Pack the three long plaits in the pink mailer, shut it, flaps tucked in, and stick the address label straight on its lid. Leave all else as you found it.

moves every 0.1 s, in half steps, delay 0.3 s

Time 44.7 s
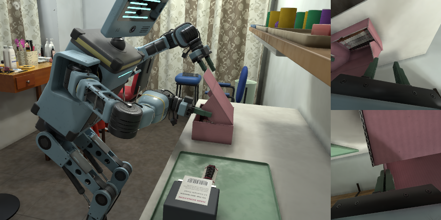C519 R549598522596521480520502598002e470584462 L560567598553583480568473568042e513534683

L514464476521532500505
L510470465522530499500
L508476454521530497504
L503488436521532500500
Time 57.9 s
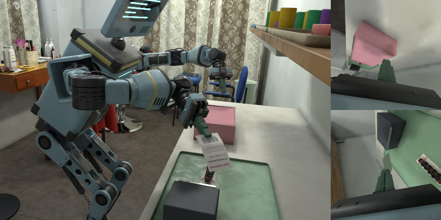C519 R533588440538548421479588543000e445557445 L576592593511576436599500517000e519562684

R516496557500462500500
R517496562500462500500
R518496568500460500500e487496498
R518496577502460499500e497494502
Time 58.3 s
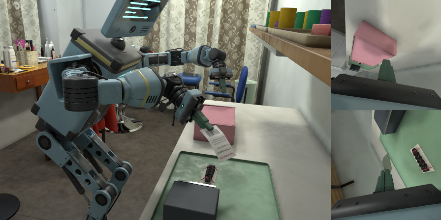C519 R536586451559548435467588535000e440558443 L576592593511576436599500517000e519562684

R519496586502462499500e505496502
R520498599499462498500e520494507
R523498609498464497500
R523500613499472498500
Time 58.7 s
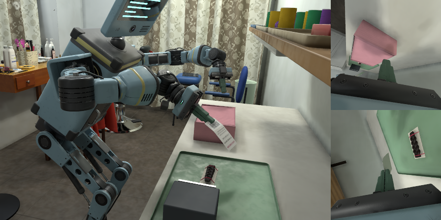C519 R540585466575548455459588525000e438557443 L576592593511576436599500517000e519561684

R521502614501482497500
R520502613500488496500e580492540
R519504611499494494500e588488549
R519504611499498494500
